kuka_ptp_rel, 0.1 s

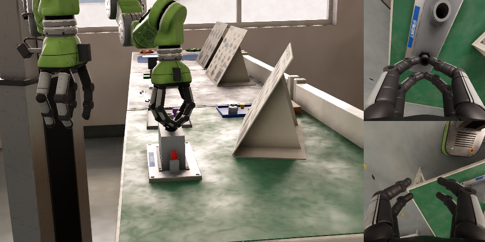R joints 49 -37 96 51 123 144 -23, 316 -471 207, 0 1 -100, -11 99 1, 52, tips 18 -34 147, 18 34 146, -18 34 147, -18 -33 146. L joints -49 0 52 53 44 -126 -44, 396 -161 124, 5 -5 -100, 73 68 0, 13, tips 18 14 146, 18 -15 146, -18 -5 143, -18 5 143. Torso joints 789. Base. Camera 844 -1200 412, -37 90 -24, 93 37 -3

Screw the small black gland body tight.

R: PTP_REL {A1 0.01, A2 0.05, A3 0.04, A4 0.05, A5 -0.22, A6 0.29, A7 -0.23}
R: GRIP(51.8)
L: PTP_REL {A1 -0.07, A2 0.16, A3 -0.58, A4 0.78, A5 1.34, A6 -1.10, A7 -10.87}
L: GRIP(0.0)
SET_torso({t1 -0.9})
